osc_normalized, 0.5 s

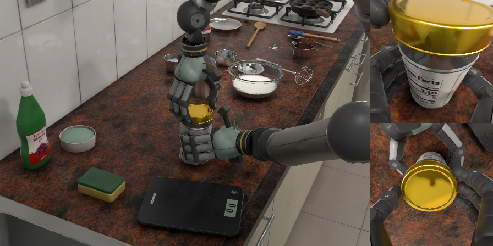R 481 -390 1051, -3 7 -100, 94 34 -1, 78, tips 0 -51 145, 23 38 146, 0 45 147, -23 40 147. L 482 -387 969, 51 -80 -31, -84 -54 -1, 70, tips 0 49 145, 23 -37 147, 0 -38 146, -23 -38 146. Camera 878 650 1657, -29 -82 -50, -95 32 2

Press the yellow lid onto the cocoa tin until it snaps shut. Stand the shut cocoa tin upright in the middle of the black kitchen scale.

[0.003, -0.003, -0.026, -0.094, -0.055, -0.035, -0.01, 0.000, 0.000, 0.000, 0.000, 0.000, 0.000, 0.000, 0.000, 0.000, 0.000, 0.000, 0.000, 0.000, 0.003, 0.001, 0.000, 0.000, 0.000, 0.13, 0.000, 0.000, 0.000, 0.000, 0.000, 0.000, 0.000, 0.000, 0.000, 0.000, 0.000, 0.000]
